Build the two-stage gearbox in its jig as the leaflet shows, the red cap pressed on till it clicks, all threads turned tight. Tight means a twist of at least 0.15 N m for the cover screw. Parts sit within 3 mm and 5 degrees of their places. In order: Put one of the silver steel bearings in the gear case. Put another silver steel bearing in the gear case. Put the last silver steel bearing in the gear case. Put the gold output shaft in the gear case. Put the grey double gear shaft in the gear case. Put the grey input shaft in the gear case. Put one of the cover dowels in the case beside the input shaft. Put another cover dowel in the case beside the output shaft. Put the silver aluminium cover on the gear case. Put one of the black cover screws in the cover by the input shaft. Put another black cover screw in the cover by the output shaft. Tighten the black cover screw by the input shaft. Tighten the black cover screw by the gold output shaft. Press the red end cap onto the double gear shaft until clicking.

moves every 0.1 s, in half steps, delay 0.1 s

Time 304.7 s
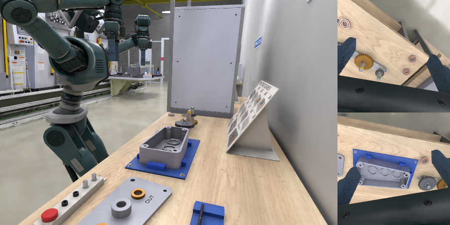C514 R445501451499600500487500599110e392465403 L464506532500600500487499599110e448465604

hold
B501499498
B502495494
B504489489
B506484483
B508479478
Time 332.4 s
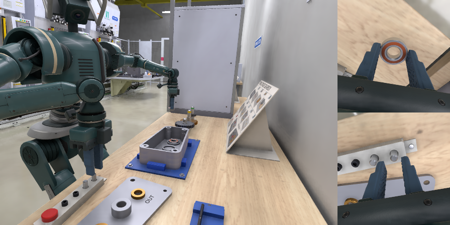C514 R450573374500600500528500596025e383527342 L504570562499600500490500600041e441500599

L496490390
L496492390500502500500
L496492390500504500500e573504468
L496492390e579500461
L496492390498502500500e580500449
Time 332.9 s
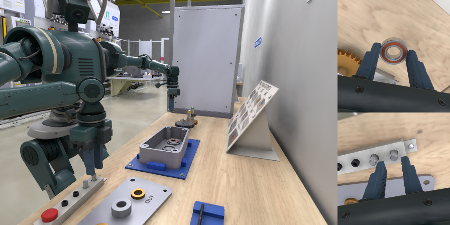C514 R450573374500600500528500596025e383526342 L504567531500600501493499600041e461501591

L496492390498504500500
L496492390
L496494390500504500500
L496492390
L496492390498502500500
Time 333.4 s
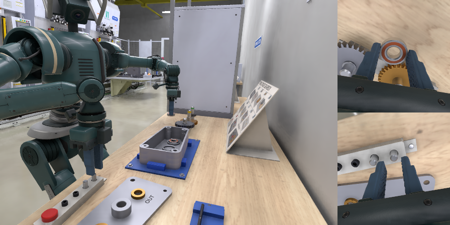C514 R450573374500600500528500596025e383527342 L503565500500600501496499600041e482503572

L496492390498504502500e558498410
L496492390e553492401
Re500502500 L498492391500502500500e543496399
L496490390500504500500
L496490390
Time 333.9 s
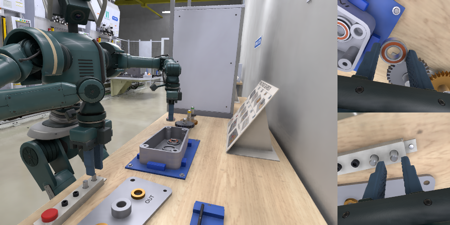C514 R451573373500600500528500596025e383526342 L502563470499600501499499600041e496502544

L496494392498502498500
L498492391498504498500
L498496393
L497518400498502500500
L498542417498502500500
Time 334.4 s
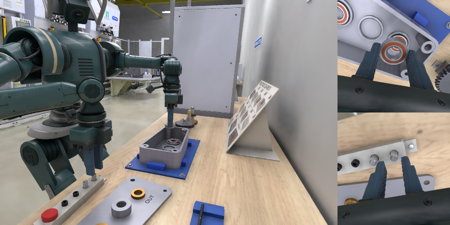C514 R450573373500600500528500596025e383527342 L501564440500600501501499600041e498503514

L501554450
L501554480
L503544496
L502530500
L500516500500502500500
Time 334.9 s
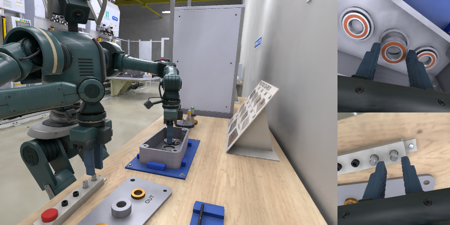C514 R450573374500600500528500596025e383527342 L501576433500600501502499600041e496510507

hold
hold
hold
L500506502
L500512502
L500512502500506500500
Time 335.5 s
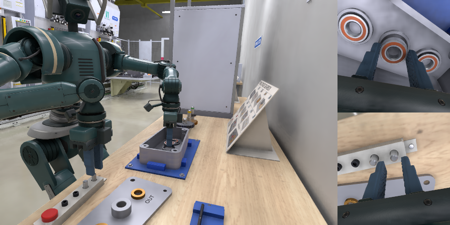C514 R450573374500600500528500596025e383527342 L501578433500600501503499600041e496511507

L500510500500514500500
L500510500500524500500
L500512500500530500500
L500512500500526500500
L500510500500518500500
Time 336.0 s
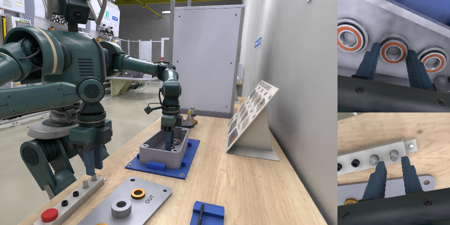C514 R450573374500600500528500596025e383527342 L501581433500600501524499597041e495512507

L500504500500510500500
hold
hold
L502504500500500500510
L502504500500500500509
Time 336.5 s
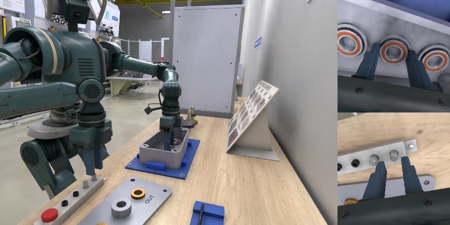C514 R450573374500600500528500596025e383527342 L501581433500600501528499596042e495512506

hold
hold
L500502502
L502484502
L501460506
L507434521
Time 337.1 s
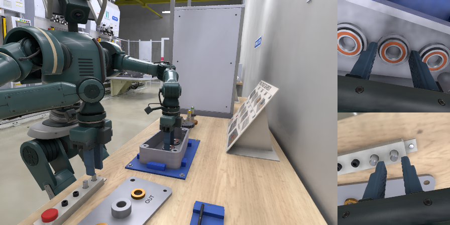C514 R450573374500600500528500596025e383527342 L501579433500600501528499596050e496510507

L514424542500500500488
L522436568
L530456587
L532466598500500500500
L534470600
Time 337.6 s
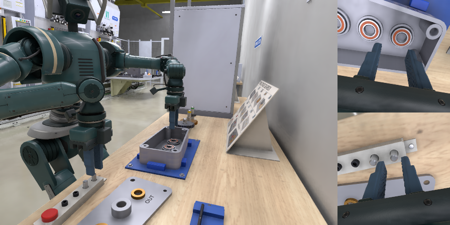C514 R450573374500600500528500596025e383527342 L507562451500600500528500596038e498502528

L532472600
L532474600
L534474600
L534472600
L532472600e468482578
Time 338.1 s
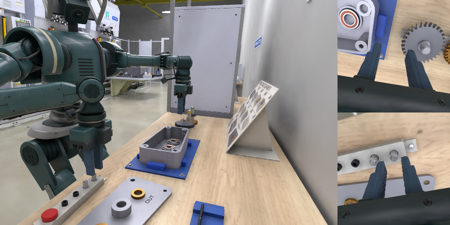C514 R450573374500600500528500596025e383527342 L516555479500600500528500596038e493498553

L532472598
L534472598
L534476598
L531498593
L528520583
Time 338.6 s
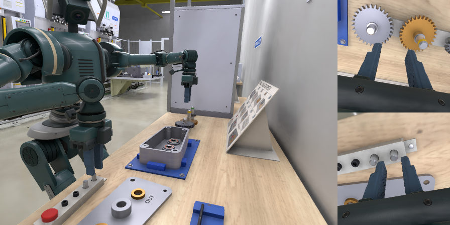C514 R450573374500600500528500596025e383527342 L525548506500600500528500596038e483496570

L518540555
L507548523
L503542505
L502530500
hold
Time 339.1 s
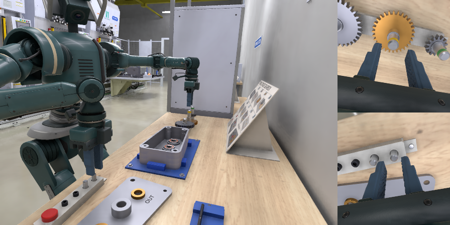C514 R450573373500600500528500596025e383527342 L528558516499600500528500596038e480500574

L498504500
hold
L500500500
L502502500
L502512500
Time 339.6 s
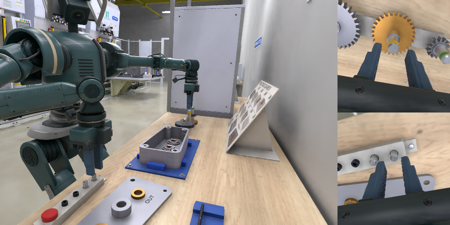C514 R450573374500600500528500596025e383527342 L528559516500600500528500596038e480501574

L502522498e505500495
L502528498
L500528498
R500500500 L500526500
L500520500
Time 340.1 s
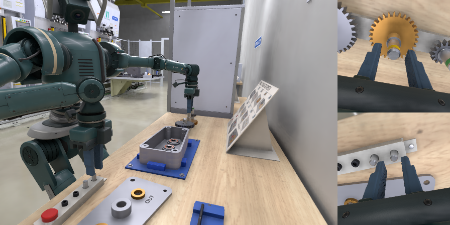C514 R450573374500600500528500596025e383527342 L528566516500600501528500596038e481502573

L500510500
L500504500
hold
L500500500500500500462
hold
hold
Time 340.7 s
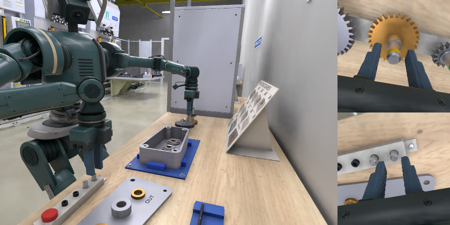C514 R450573374500600500528500596025e383527342 L528568516500600501528500596030e481503573

hold
hold
hold
L500490500
L500472500
L499446496
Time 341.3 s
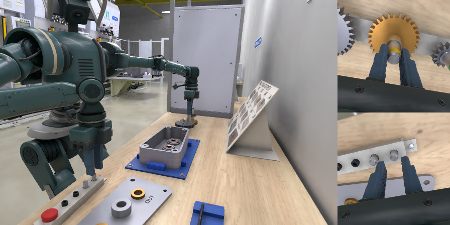C514 R451573374500600500528500596025e383527342 L528566516499600501528500596019e481502573

L495424491
L490414470
L484418443
L476440420
L467468406e534480446
